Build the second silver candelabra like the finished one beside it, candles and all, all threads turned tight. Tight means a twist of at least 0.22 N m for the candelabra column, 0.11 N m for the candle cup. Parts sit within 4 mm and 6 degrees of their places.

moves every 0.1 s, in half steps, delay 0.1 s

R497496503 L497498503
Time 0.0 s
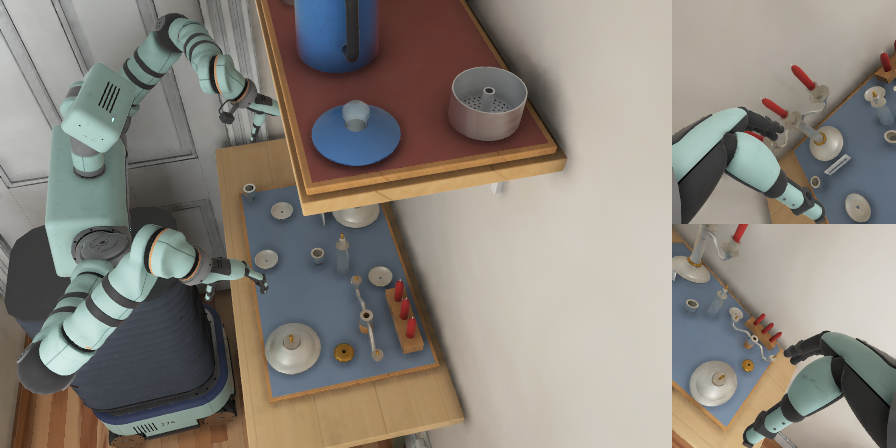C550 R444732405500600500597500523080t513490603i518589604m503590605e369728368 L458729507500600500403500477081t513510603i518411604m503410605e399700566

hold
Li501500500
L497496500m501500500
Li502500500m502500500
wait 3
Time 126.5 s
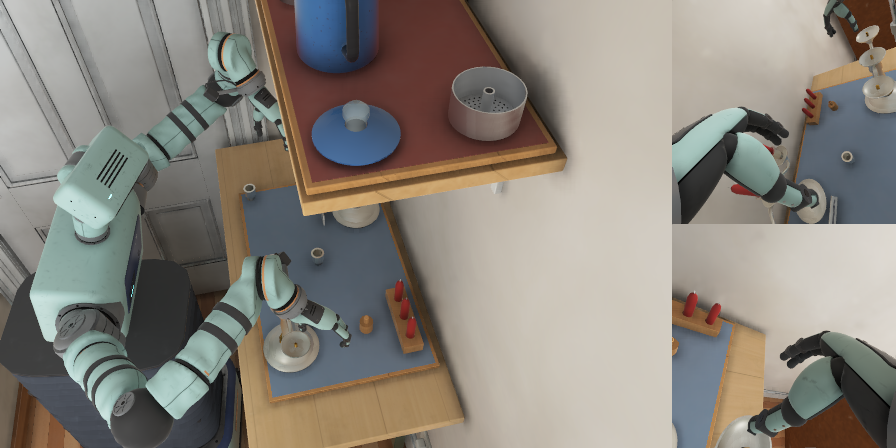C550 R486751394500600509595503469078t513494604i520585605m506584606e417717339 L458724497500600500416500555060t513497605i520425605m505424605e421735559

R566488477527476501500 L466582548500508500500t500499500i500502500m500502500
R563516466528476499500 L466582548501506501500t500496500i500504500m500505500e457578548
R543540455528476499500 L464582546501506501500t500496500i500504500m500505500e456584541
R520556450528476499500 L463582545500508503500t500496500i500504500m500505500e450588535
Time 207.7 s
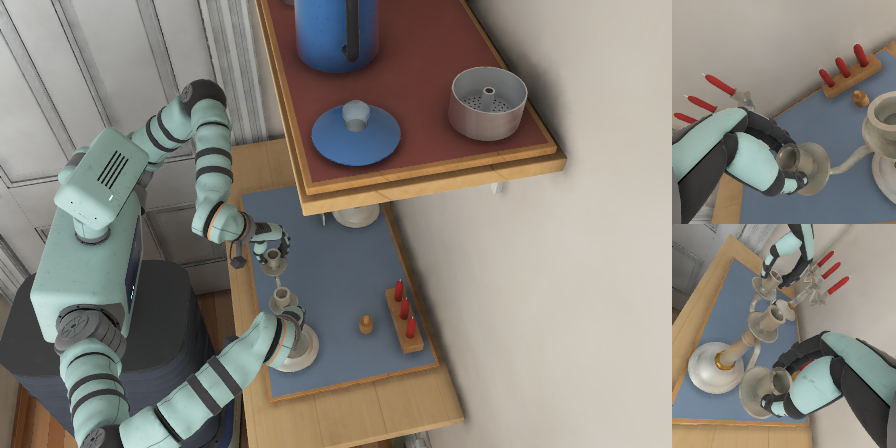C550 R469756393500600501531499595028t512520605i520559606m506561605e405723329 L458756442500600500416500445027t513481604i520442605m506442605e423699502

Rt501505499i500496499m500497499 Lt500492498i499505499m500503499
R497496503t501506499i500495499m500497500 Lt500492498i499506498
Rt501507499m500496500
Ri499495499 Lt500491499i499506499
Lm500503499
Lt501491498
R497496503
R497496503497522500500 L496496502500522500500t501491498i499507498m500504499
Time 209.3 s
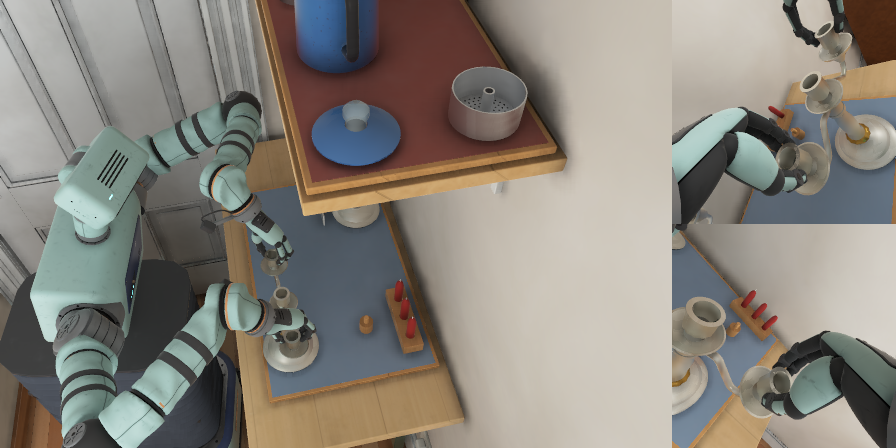C550 R469756394499600500600501506024t513522604i520558606m505559605e403715332 L457756442500600500419499558025t513479604i520442605m506443605e439734529

R497496503497592500500 L497498503499592499500
R496496502499594501500 L497498503500594500500e514572485
R497496503500594500500 L497496503500594500500
R497496503499594499500t500505499i500497499m500498499 L499496501500594500500t500495499i500504499m500502499
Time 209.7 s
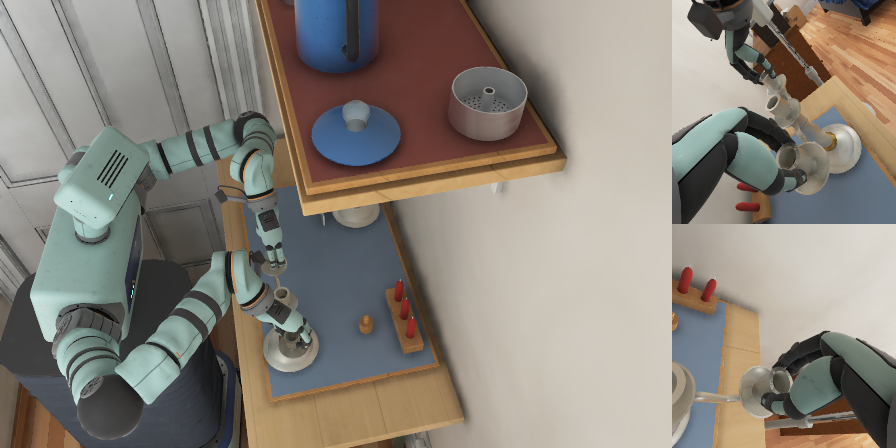C550 R469756394499600500580501439024t513521604i520558605m506558605e410701348 L458756442500600500477500597024t513479604i520442605m506442605e442749527

R496496502497594500500t500501500i500500501m500501500 L499498501500594500500t500501500i500501500m500501500
R497496503500570500500t500499500i500501500 L497498503500570500500i500499500m500499500
R497496503500530500500t500498500i499502500m500502500 L496496502500530497500t500502500i499499500m500499500
R494496500500482500500t500498500m500502500 L496496499501482499500t500503500i499499500m500498500e500508506
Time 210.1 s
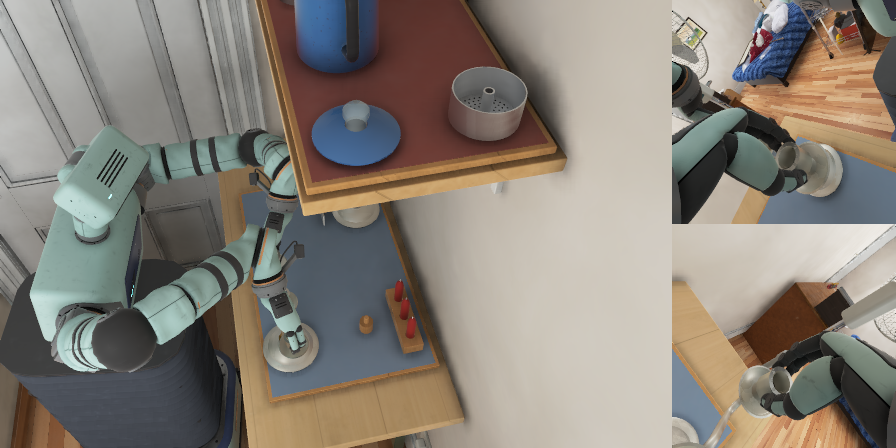C550 R469756394500600500533500406027t513520604i521559606m506560605e412692363 L458756442499600500534501594027t513480604i521440606m505440605e443750519

R496496502500434500500t500497500i500503500m500503500 L496496502501434499500t500504500i500498500m500498500
R497498500500404500500t500496500i500505500m500504500 L496498502501404499500t500505500i500495500m500495500
R497496500501396499500t500496500 L496496502500394500500m500496500e486464544
R496496499501394499500i500502500 L497496500500394500500i500498500
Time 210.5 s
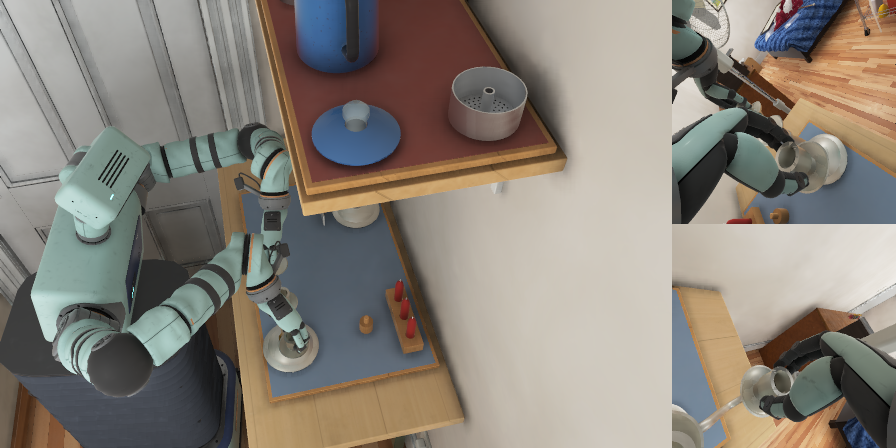C550 R469756394499600500576500436035t513517604i520564606m506564605e409704344 L458756443500600501481499598035t513484604i520436606m506437605e441746528

R497496497500392500500 L497498497500394500500
R499498499500392500500 L496498499499394499500
R499498499501394499500 L497496500499392499500e482402467
R499496499503392500500 L499496501499392501500
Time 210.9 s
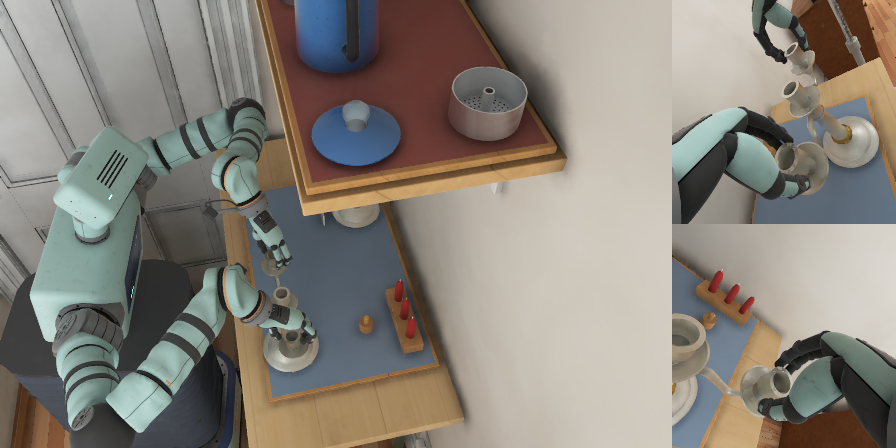C550 R469756394499600499599501512038t513515604i520565606m506565605e401718329 L457756442500600501415500553038t513486604i520435606m506435605e437726526

R500496500501392501500 L497496500499392501500
R500496500503394500500t500505500i500494499m500495500 L497496500500392500500t500494500i500507500m500505500
R500496503503394500500e528510508 L499496501501392499500
R499496504501418499500i500494500m500495500 L497494503501418499500i500507500m500506500
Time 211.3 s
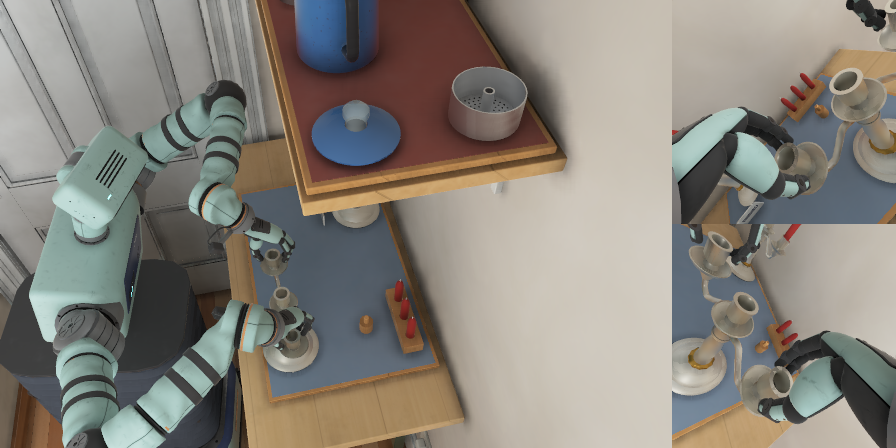C550 R469756393499600499559501580033t513517604i520562605m506563605e403722328 L457756442499600500404499474033t513483604i520439606m506437606e427703508

R499498504501464499500t500504500i500496500m500495500 L496494502499464499500t500499500m500505500
R499498504500516500500t500503500i500501500m499500500 L497498503500516500500t500497499i500503499m500501499
R496496504497566500500t500499500i499499500m500499500 L496498504500566500500t501493499i499504499m500502499e543556563
R496496502499594499500t500504499i499497499m500498499 L494498503499596501500
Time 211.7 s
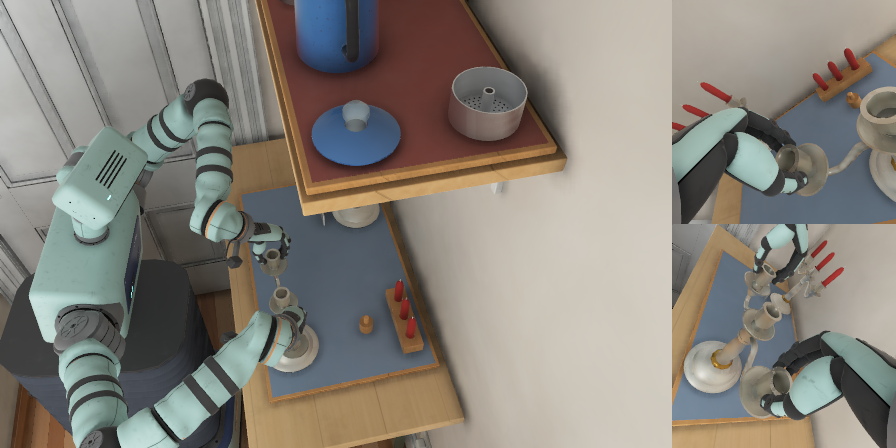C550 R469756393500600500549500587027t513520604i521560605m505560605e402722327 L458756442500600500407500462027t513481604i520443606m505441605e428704510

R497496503500604500500t501508498i499494499m500495498 L497498503499606501500t500492499i499504499m500503499
R497496503500606500500t501510498i499494499m500495498e502470516 L497498503500608500500i499506498
R497496503501606499500 L497498503499608499500t499491498m500504499
R497496503501608499500i499494499m500495499 L497498503497608500500e528622543
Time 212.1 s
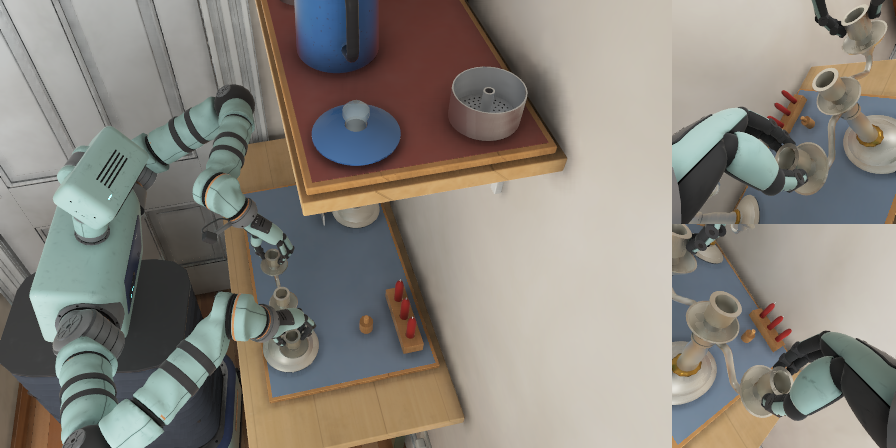C550 R469756393499600500596501526025t512521604i520559605m506559605e401717330 L457756442500600501408499540025t513480604i520442605m506441605e437727527

R497496503500608500500 L499496504499608501500
R497496503497608500500 L500496503500608500500t500492498
R497496503497608500500 L500498503500608500500e516576477
R497496503499606501500t501505499i500497499m500498499 L500498503499608501500t499496499i500503499m500502499
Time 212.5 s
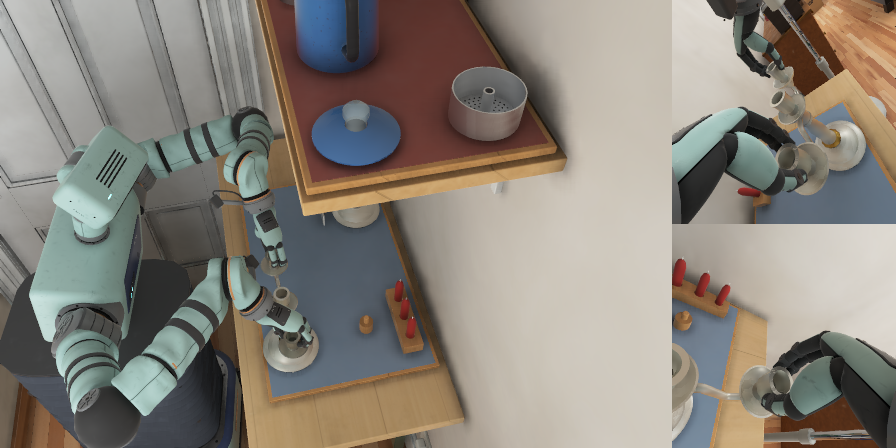C550 R469756394500600501585500447025t513521604i520558605m506559605e410703345 L457756442500600501467499594025t513479604i520442605m506441605e441747527

R497496503499606501500t500501500i500501500m500501500 L499496501499608501500t499500500i500501500m499500500
R497494503497582500500t500499500 L499496501497582500500t500501500i500499500m500499500
R497494503499538499500t500498500i500502500m500502500 L497496500499538501500t500502500i500499500m500498500
R496496502500484500500t500498500i500502500m500502500 L496496499500484500500t500503500i500498500m500498500
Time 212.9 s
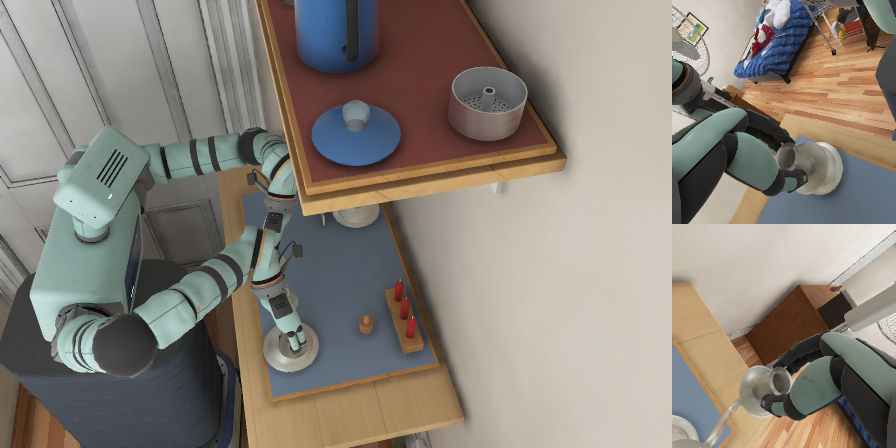C550 R469756394500600500534500406028t512520604i520560605m506560605e413693362 L458756443500600500533500594028t513480604i520440606m505440605e443750520

R494498500500434500500t500497500i500503500m500502500 L496496499501434499500t500503500i500498500m500497500e494502533
R494496500500404500500t500496500i500504500m500503500 L496498502500404500500t500504500i500496500m500497500
R496496499500396500500 L494498500500394500500t500504500m500497500
R499498499500394500500 L497496500500394500500e485440527
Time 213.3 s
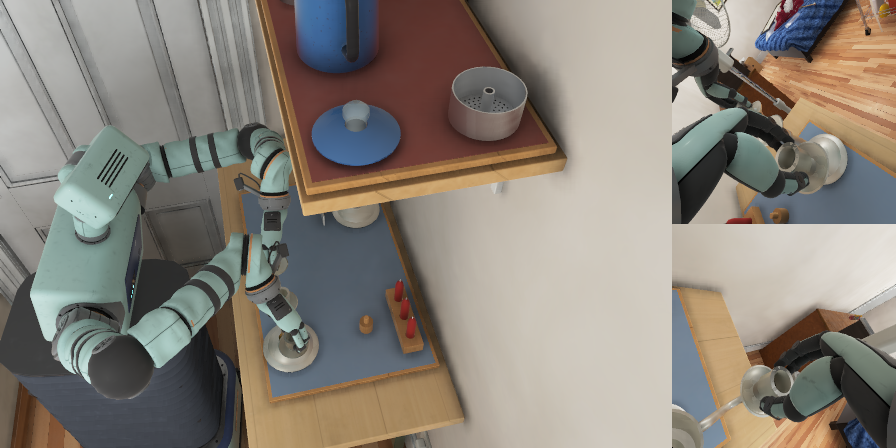C550 R469756394500600500577500436034t512516604i520563605m506563605e409704344 L458756443500600501480499598035t513484604i520437606m505437605e441745529

R499498499500394500500 L497496500499394501500
R499498499503394500500 L497496500499394501500
R497498500503392500500 L497496500500392500500
R497496500501394499500t500499500 L497496500499392499500e474396443
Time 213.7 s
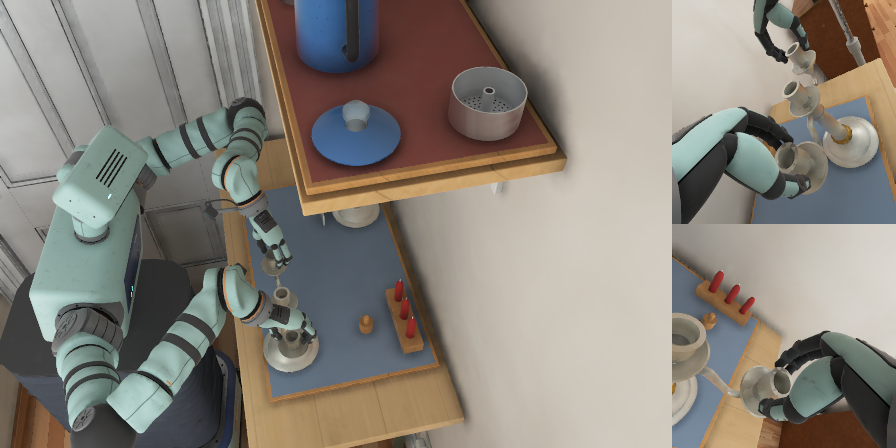C550 R469756394499600499599501512037t512515604i520564605m506564605e401718329 L457756442499600500415499553038t513486604i520435605m505435605e436725526

R499496499501394501500 L497496500499394499500
R500496500501394501500t500505500i500495500m500495500 L497496500500394500500t500494500i500505500m500505500
R500498503503394500500e529508511 L499496501500392500500
R502496504503418500500i500495500m500495500 L499496501500416500500i500506500m500505500
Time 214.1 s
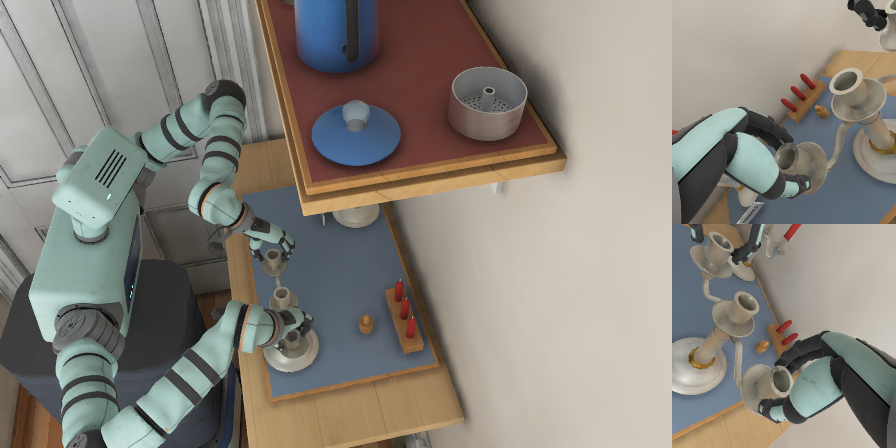C550 R469756393500600499559501581033t512516604i520562605m506562605e402723327 L457756442500600500403500474034t513484604i520438606m505437605e427703508

R500494503501460499500t500504500i500495500m499500500 L499494501501460499500t499496500i500505500m500505500
R497496506t500503500i500499500m500501500 Lt499500500i500501500m500501500
Rt501501500i499498500m500498500 L494498503t500496499i499501499m500502499
Rt501505499i499497499m500496499 Lt501491498i499503499m500503498
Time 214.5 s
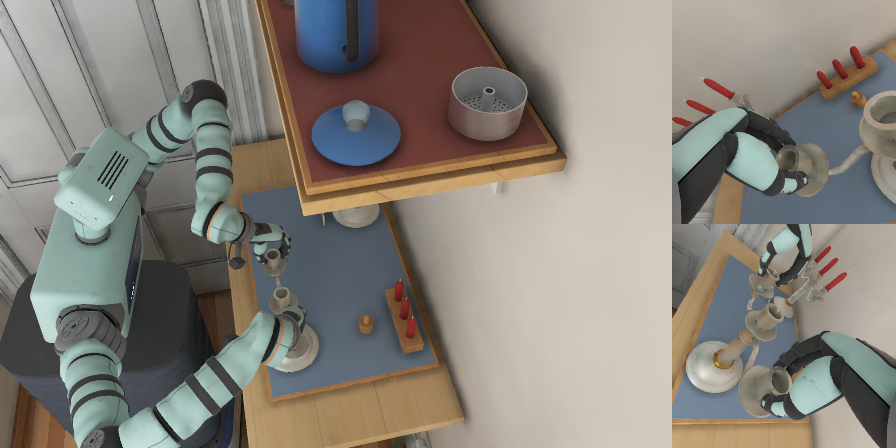C550 R469756393500600500535499594028t512519605i520559606m505561605e405723328 L458756442500600500415500448028t512482605i520442606m505441606e424699503

R496498502500526500500t501504499 L496498502499526501500i499504499
R497498503499568501500 L497498503499570501500t500495499e546556568
R496496504499596501500t501504499 L496496504499598501500
R496496504500606500500t501505499i500496499m500497499 L496498504500606500500t500494499
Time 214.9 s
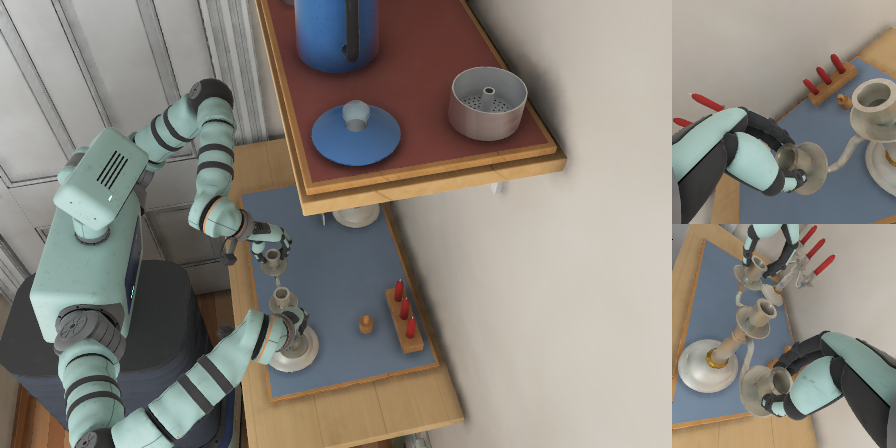C550 R469756393499600500564501577026t512520604i520559605m505559605e400721327 L457756442499600500402499481025t513479604i520442605m505441605e431709515

R496496504500608497500t501507499 L497498503499608499500t500493499i499505499m500504499
R496496504499608499500t502508498m500496499 L497496503499608501500t500492498i499506499e537626568
R496496504500608500500t502509498i499496499m500495499 L497496506499608501500
R496496504499608499500 L499498504499606499500
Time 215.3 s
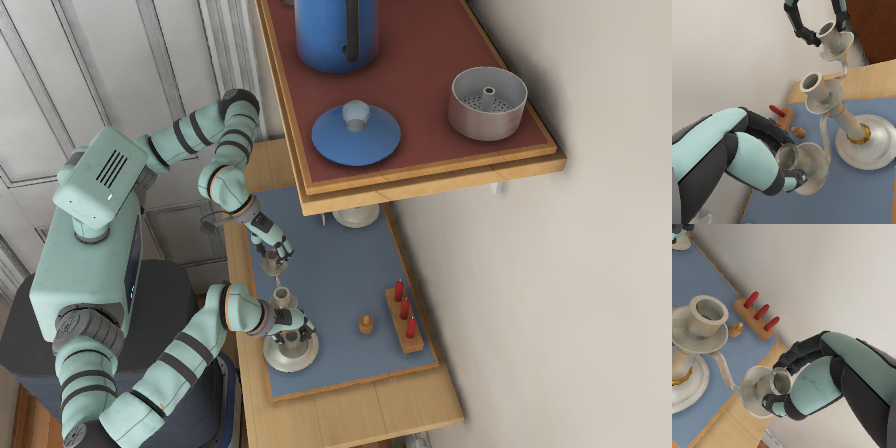C550 R469756394499600500600501506025t512521604i520558605m505559605e404715332 L457756442499600501419499559025t513479604i520442605m505441605e439734529

R496496504499608499500i499495499e543428580 L499498504499606499500e518592498
R497496503499608499500 L497498503500608500500
R497496503497608500500t501504499i500497499m500497499 L497498503500608500500t500496499i500503499m500502499
R497496503497610500500t499500500i500499500m500501500 L499496501500608500500t500501500i500501500m500501500e515530443
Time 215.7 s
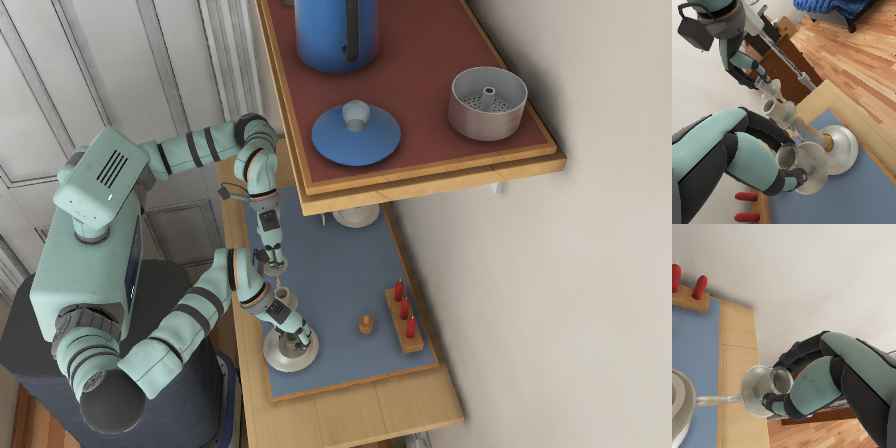C550 R469757394499600501572501431025t512522604i520559605m505559605e411699351 L458756443500600500488500599025t513479604i520442605m505441605e442749526

R497494503497584500500t499499500i500501500 L499496501500584500500i500499500m500499500
Rt500498500i500502500m500502500 L496498502500538500500t500502500i500499500m500499500
R496496502499484499500t500498500i500503500m500502500 L496498502500482500500t500503500i500498500m500498500
R496496502499436499500t500497500i500503500m500503500 L496496502501434499500t500504500i500498500m500497500
